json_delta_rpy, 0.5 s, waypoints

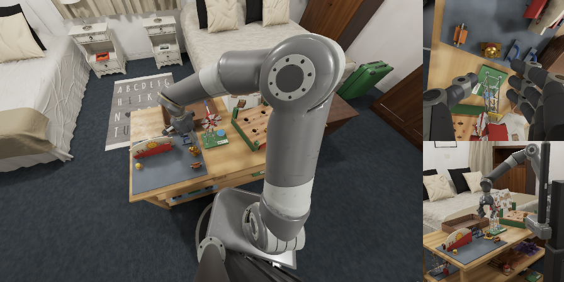R 389 396 216, 14 -4 -99, 61 79 6, 52, tips 0 -39 175, 30 36 178, 0 36 178, -30 36 178. Camera 7 174 837, 51 13 -85, 25 -97 0

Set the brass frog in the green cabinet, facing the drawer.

{"arm": {"position": {"x": -0.8, "y": -4.3, "z": -154.7}, "rotation": {"roll": 0.7, "pitch": 0.1, "yaw": 0.0}, "thumb": {"thumb_x": 0.0, "thumb_y": 0.0, "thumb_z": 0.1}, "index": {"index_x": 0.0, "index_y": 0.1, "index_z": 0.0}, "middle": {"middle_x": 0.0, "middle_y": 0.4, "middle_z": -0.1}, "ring": {"ring_x": 0.0, "ring_y": 0.3, "ring_z": 0.1}}}
